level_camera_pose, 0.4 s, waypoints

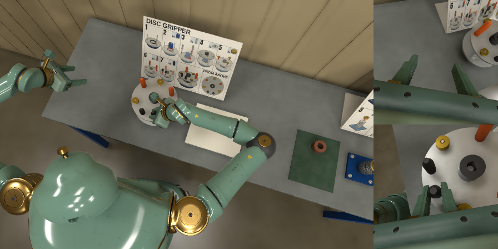R -127 1000 333, -56 80 22, 37 0 93, 21. L -414 898 457, 47 76 45, 69 1 -73, 66. Base. Camera 2007, 1 96 28, 100 -1 0
R468750333444580522537500593021 L396725364547576545569501427066 B500500500

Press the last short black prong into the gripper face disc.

R468753333444580522537500593011 L396725364546576545569501428066 B500501500
